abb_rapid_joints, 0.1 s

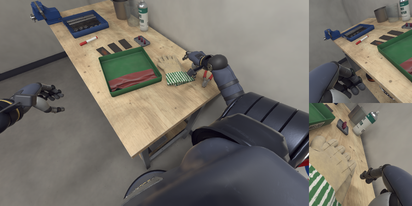R joints -17 36 35 115 32 -58 0, 448 -549 40, 29 -24 -92, 92 -20 34, 96, tips 15 -13 123, 23 106 124, 6 106 125, -10 40 66, -21 39 60. L joints 101 49 -106 127 -138 47 -90, 510 61 158, 14 -36 -92, -94 25 -24, 36, tips 15 -21 124, 21 -73 126, 4 -73 125, -13 -73 122, -28 -75 109. Torso joints 727. Camera 107 -43 527, 45 -34 -82, -61 -80 0
T_ROB_R: MoveAbsJ [-16.5,35.6,35.3,115.4,32.3,-57.6,0.1], vmax, fine, tool0;
T_ROB_R: g_MoveTo 96.0;
T_ROB_R: Set_thumb [15.3,-12.8,122.8];
T_ROB_R: Set_index [23.4,105.9,124.2];
T_ROB_R: Set_middle [5.9,106.5,125.3];
T_ROB_R: Set_ring [-9.8,40.4,65.9];
T_ROB_R: Set_little [-20.9,38.8,59.7];
T_ROB_L: MoveAbsJ [101.2,49.0,-106.5,126.5,-138.4,46.8,-90.3], vmax, fine, tool0;
T_ROB_L: g_MoveTo 36.5;
T_ROB_L: Set_thumb [15.3,-21.1,124.2];
T_ROB_L: Set_index [21.2,-72.7,125.6];
T_ROB_L: Set_middle [4.0,-72.6,125.3];
T_ROB_L: Set_ring [-13.0,-72.6,122.0];
T_ROB_L: Set_little [-27.7,-75.2,109.0];
Set_torso [726.9];

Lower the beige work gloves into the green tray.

T_ROB_R: MoveAbsJ [-15.0,38.8,36.3,115.3,34.8,-61.4,1.0], vmax, fine, tool0;
T_ROB_R: Set_thumb [15.7,-13.1,123.0];
T_ROB_R: Set_index [23.4,106.1,124.6];
T_ROB_R: Set_middle [5.8,106.6,125.3];
T_ROB_R: Set_ring [-9.9,40.5,65.3];
T_ROB_R: Set_little [-20.6,38.8,59.7];
T_ROB_L: MoveAbsJ [101.1,48.9,-106.5,126.4,-138.3,46.8,-90.3], vmax, fine, tool0;
T_ROB_L: g_MoveTo 36.4;
T_ROB_L: Set_thumb [15.2,-21.4,124.2];
T_ROB_L: Set_index [20.7,-72.6,126.0];
T_ROB_L: Set_middle [4.1,-73.2,125.3];
T_ROB_L: Set_ring [-13.0,-72.8,122.1];
